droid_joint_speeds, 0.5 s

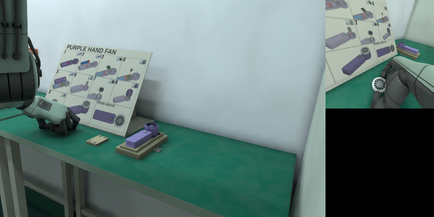R joints -68 18 65 -46 -86 138, 437 434 1, 39 27 -88, 57 -82 0, 31, tips 21 22 131, 21 91 132, 8 53 90, -13 48 79. Torso joints 751. Camera -90 -336 368, 80 51 -30, 55 -83 5

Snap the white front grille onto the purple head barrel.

[0.00, 0.00, -0.02, 0.00, 0.01, 0.01, 0.77, 0.001, 0.007, -0.002, 0.001, -0.012, -0.006, 0.000, 0.000, 0.000, 0.000, 0.000, -0.002, 0.000]
